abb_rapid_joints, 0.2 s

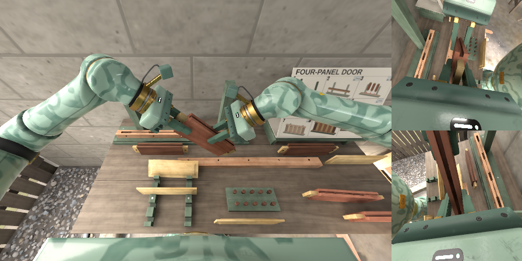R joints 79 50 -77 124 -102 62 -39, 393 -51 260, 0 71 -71, 100 0 -1, 24. L joints 68 39 -55 124 -114 84 -39, 393 25 309, 0 -71 -70, -100 0 1, 24. Torso joints 331. Base. Head 0 51. Camera 145 0 600, 62 0 -78, 0 -100 0
T_ROB_R: MoveAbsJ [78.5,50.0,-76.8,124.1,-101.6,62.3,-38.9], vmax, fine, tool0;
T_ROB_R: g_MoveTo 23.8;
T_ROB_L: MoveAbsJ [67.9,39.0,-54.5,123.6,-114.3,84.4,-38.5], vmax, fine, tool0;
T_ROB_L: g_MoveTo 23.9;
Set_torso [330.8];
Set_base [0.0,0.0,0.0];
Set_head [-0.1,51.5];

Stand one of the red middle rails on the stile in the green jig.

T_ROB_R: MoveAbsJ [78.6,50.0,-76.8,124.2,-101.6,62.3,-38.8], vmax, fine, tool0;
T_ROB_R: g_MoveTo 45.8;
T_ROB_L: MoveAbsJ [67.9,39.1,-54.6,123.7,-114.4,84.4,-38.4], vmax, fine, tool0;
T_ROB_L: g_MoveTo 13.6;
Set_head [-0.2,51.3];
